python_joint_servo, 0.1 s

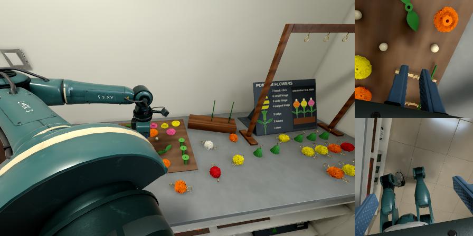R joints 144 35 -112 97 -47 97 -123, 388 -151 374, 0 0 -100, 0 -100 0, 110. L joints 62 119 -74 126 -86 80 -17, 213 494 109, -6 4 -100, -43 -90 0, 18. Torso joints 347. Base. Head 55 32. Camera 81 73 496, 49 69 -54, 82 -58 0
right.servo_j([2.506, 0.606, -1.947, 1.694, -0.812, 1.698, -2.153])
right.gripper.move(0.110)
left.servo_j([1.088, 2.073, -1.285, 2.202, -1.496, 1.393, -0.293])
left.gripper.move(0.018)
torso.move(0.347)
base.move(0.000, 0.000, 0.000)
head.move(0.955, 0.565)

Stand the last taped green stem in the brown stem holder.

right.servo_j([2.507, 0.606, -1.947, 1.692, -0.812, 1.699, -2.154])
left.servo_j([1.032, 2.129, -1.333, 2.302, -1.579, 1.465, -0.254])
